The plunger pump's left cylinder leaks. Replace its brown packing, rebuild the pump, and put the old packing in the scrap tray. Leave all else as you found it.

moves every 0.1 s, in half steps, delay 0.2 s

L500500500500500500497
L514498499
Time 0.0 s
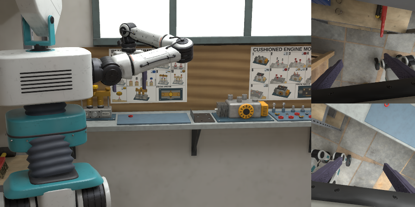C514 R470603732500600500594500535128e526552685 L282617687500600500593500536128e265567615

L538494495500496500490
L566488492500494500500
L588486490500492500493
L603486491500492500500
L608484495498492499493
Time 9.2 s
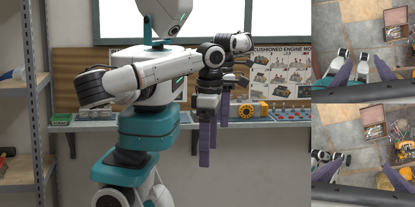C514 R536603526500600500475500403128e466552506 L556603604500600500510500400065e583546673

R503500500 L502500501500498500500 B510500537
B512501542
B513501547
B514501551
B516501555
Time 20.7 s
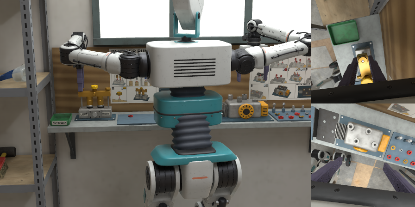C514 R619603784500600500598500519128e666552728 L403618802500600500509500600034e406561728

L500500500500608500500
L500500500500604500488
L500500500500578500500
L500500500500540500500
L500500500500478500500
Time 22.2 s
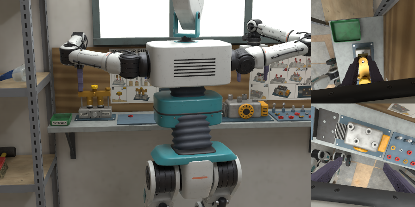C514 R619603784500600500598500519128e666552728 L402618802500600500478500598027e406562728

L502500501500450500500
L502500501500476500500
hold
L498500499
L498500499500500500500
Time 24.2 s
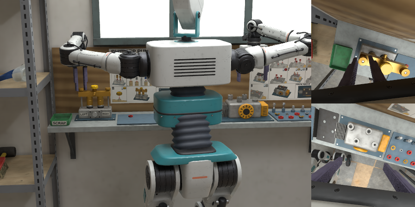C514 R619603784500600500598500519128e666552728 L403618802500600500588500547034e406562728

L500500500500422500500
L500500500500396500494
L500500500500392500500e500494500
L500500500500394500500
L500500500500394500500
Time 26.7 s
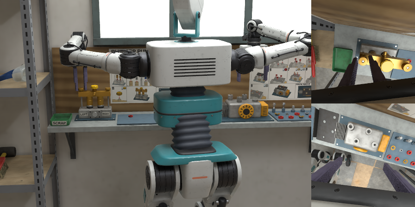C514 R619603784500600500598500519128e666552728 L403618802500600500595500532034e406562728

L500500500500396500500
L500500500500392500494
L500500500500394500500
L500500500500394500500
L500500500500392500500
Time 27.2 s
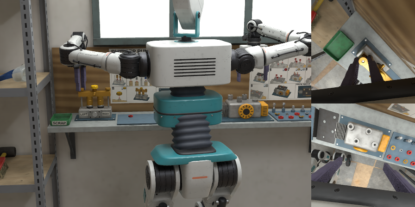C514 R619603784500600500598500519128e666552728 L403618802500600500546500589027e406562727

L500500500500392500500
L500500500500394500500
L500500500500398500510
L500500500500422500507e500494500
L500500500500458500500
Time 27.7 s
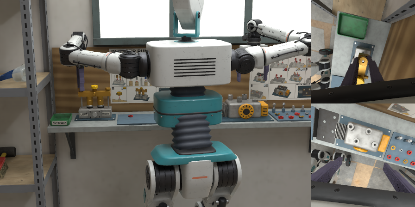C514 R619603784500600500598500519128e666552728 L403618802500600500450500587027e406562727

L500500500500520500500
L500500500500578500500
L500500500500604500500
L500500500500606500500
L500500500500606500500
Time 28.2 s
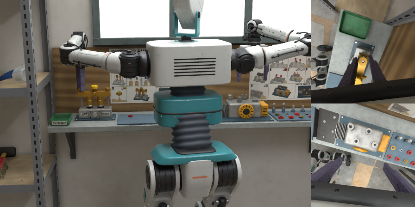C514 R619603784500600500598500519128e666552728 L403618802500600500460500592034e406561727

L500500500500608500500
L500500500500608500500
L500500500500606500500
L500500500499606502500
L500500500499602502488
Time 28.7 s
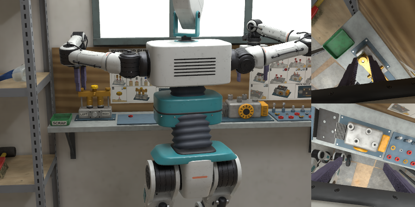C514 R619603784500600500598500519128e666552728 L403618802500600501556499583034e406562727

L500500500500578500500
L500500500500550500500
L500500500500524500500e500492497
hold
hold
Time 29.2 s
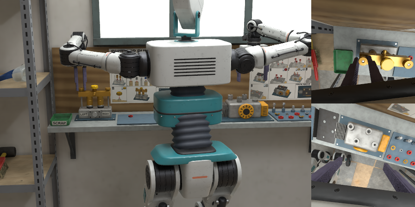C514 R619603784500600500598500519128e666552728 L403618802500600500596500528027e406562728

L500500500500500500495
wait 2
L500500500500454500500
L500498500500410500500
L500498500500394500500
L500498500500394500500
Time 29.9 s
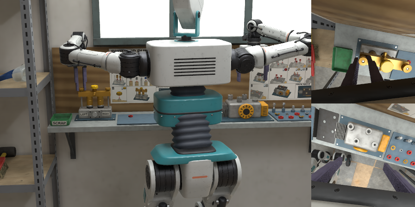C514 R619603784500600500598500519128e666552728 L403618802500600500588500547026e406561727

L500498500500394500500
L500498500500392500500
L500498500500392500500
L500498500500392500500
L500498500500394500500e502492501
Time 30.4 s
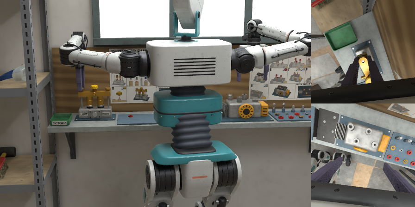C514 R619603784500600500598500519128e666552728 L403618802500600500508500600026e406562727

L500498500500398500510
L500498500500422500507
L500498500500458500500
L500500500500520500500
L500502500500578500500
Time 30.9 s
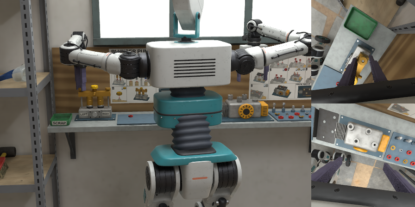C514 R619603784500600500598500519128e666552728 L403617802500600500430500572036e406561727

L500502500500604500500
L500502500500608500500
L500500500500606500500
L500500500500606500500
L500500500500608500500
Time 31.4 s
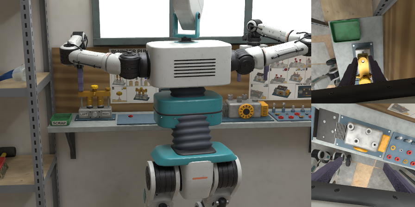C514 R619603784500600500598500519128e666552728 L403618802500600500499500600033e406562727

L500500500500608500500
L500500500500606500500
L500500500499602502488e502492501
L500500500499578502500
L500498500500542500500
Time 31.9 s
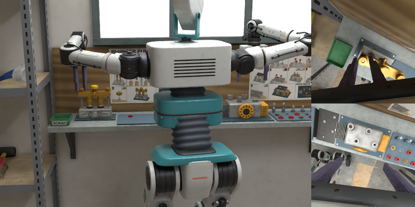C514 R619603784500600500598500519128e666552728 L403618802500600500578499563033e406562728

L500500500500480500500
L500500500500422500500
L500500500500396500500
L500500500500392500500
L500500500500394500500
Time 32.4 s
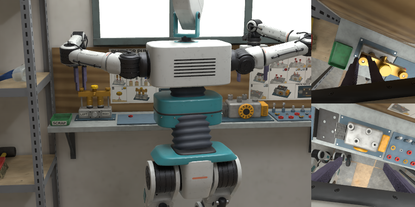C514 R619603784500600500598500519128e666552728 L403617802500600500584500555027e406561728

L500500500500394500500
L500500500500392500500
L500500500500392500500
L502500501500392500500
L502500501500398500510e500494497
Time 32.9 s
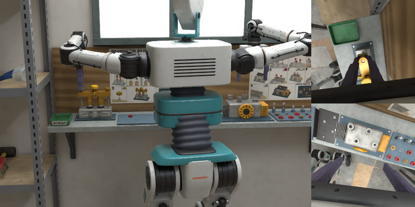C514 R619603784500600500598500519128e666552728 L402617802500600500488500599027e406562728

L502500501500422500507
L502500501500458500500
L502500501500522500500
L502500501500578500500
L498500499500602500500
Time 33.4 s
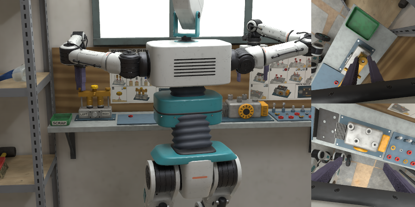C514 R619603784500600500598500519128e666552728 L403617802500600500429500570027e406561728

L498500499500608500500
L500500500500608500500
L500500500500606500500
L500500500500606500500
L500500500500608500500
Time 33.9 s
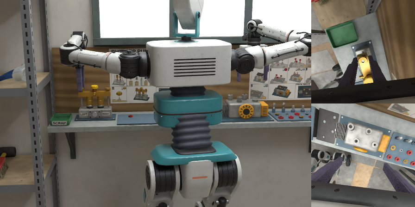C514 R619603784500600500598500519128e666552728 L403617802500600500519500598034e406562728

L500500500500608500500
L500500500500602500488
L500500500500578500500
L500500500500542500500e500492497
L500500500499478502500
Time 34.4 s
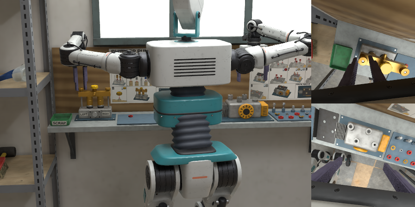C514 R619603784500600500598500519128e666552728 L403617802500600500592500540034e406562728

L500500500500422500500
L500500500500398500500
L500500500500394500500
L500500500500392500494
L500500500500392500500
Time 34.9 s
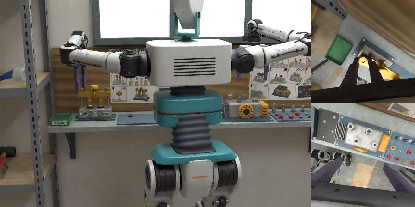C514 R619603784500600500598500519128e666553728 L403617802500600500564500577027e406561728

L500500500500392500500
L500500500500392500500
L500500500500394500500
L500500500500398500510e500496500
L500500500500422500507
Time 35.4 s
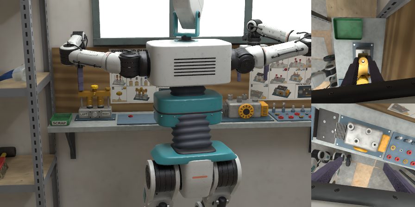C514 R619603784500600500598500519128e666553728 L403617802500600500468500595027e406562728

L500500500500450500500
L500500500500476500500
hold
hold
hold
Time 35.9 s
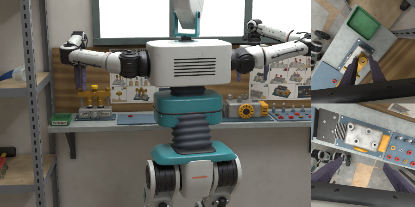C514 R619603784500600500598500519128e666552728 L403617802500600500425500566034e406561727

hold
L500500500500544500500
L500500500500590500500
L500500500500606500500
L500500500500606500500
L500500500500608500500
L500500500500608500500
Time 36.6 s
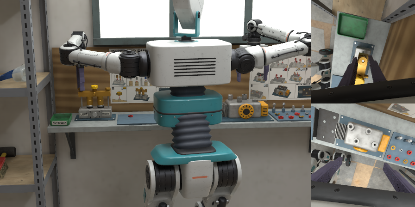C514 R619603784500600500598500519128e666552728 L403617802500600500460500592034e406562727

L500500500500606500500
L500500500500606500500e502492501
L500500500500608500500
L500500500500602500488
L500500500500578500500
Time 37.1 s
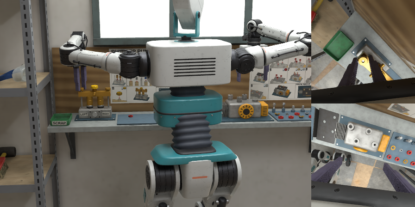C514 R619603784500600500598500519128e666552728 L403617802500600500564500577034e406561727

L500500500499542502500
L500500500499478502500
L500500500500422500500
L500500500500398500500
L500500500500394500495
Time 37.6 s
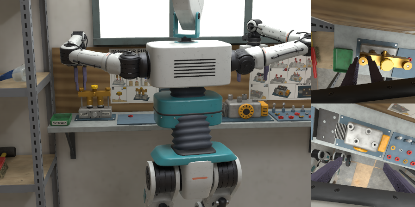C514 R619603784500600500598500519128e666552728 L403617802500600500592500539027e406561728

L500500500500392500500
L500500500500392500500
L500500500500392500500
L500500500500394500500e500492500
L500500500500394500500
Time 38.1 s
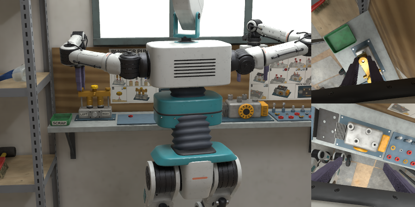C514 R619603784500600500598500519128e666552728 L403617802500600500518500598027e406562728

L500500500500398500510
L500500500500422500507
L500500500500458500500
L500500500500520500500
L500500500500576500500
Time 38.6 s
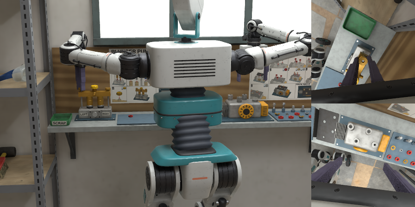C514 R619603784500600500598500519128e666552728 L403617802500600500433500574028e406561727

L500500500500602500500
L500500500500608500500
L500500500500608500500
L500500500499608502500
L500500500500608500500
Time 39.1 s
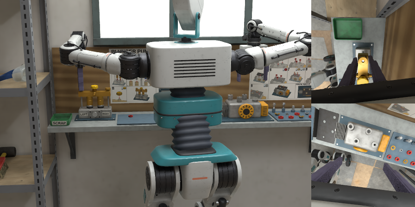C514 R619603784500600500598500519128e666552728 L403617802500600500489500599034e406561727

L500500500500606500500
L500500500500606500500e500492500
L500500500500602500488
L500500500500578500500
L500502500500542500500
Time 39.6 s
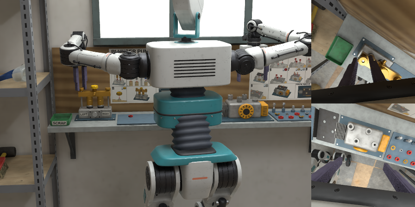C514 R619603784500600500598500519128e666552728 L403617802500600500578500563034e406561728

L500500500500480500500
L500500500500422500500
L500500500500396500500
L500500500500392500500
L500500500500392500500
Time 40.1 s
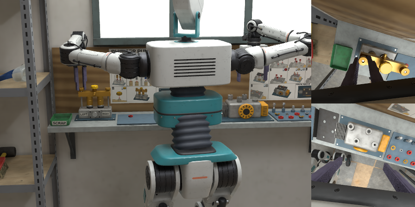C514 R619603784500600500598500519128e666552728 L403617802500600500584500555026e406561728

L500500500500394500500
L500500500500394500500
L500500500500392500500
L500500500500392500500
L500500500500398500510e500492503
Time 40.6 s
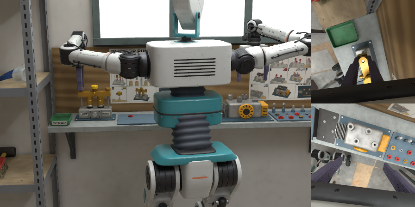C514 R619603784500600500598500519128e666552728 L403617802500600500498500600026e406562728

L500500500500422500507
L500500500500458500500
L500500500500522500500
L500500500500578500500
L500500500500602500500
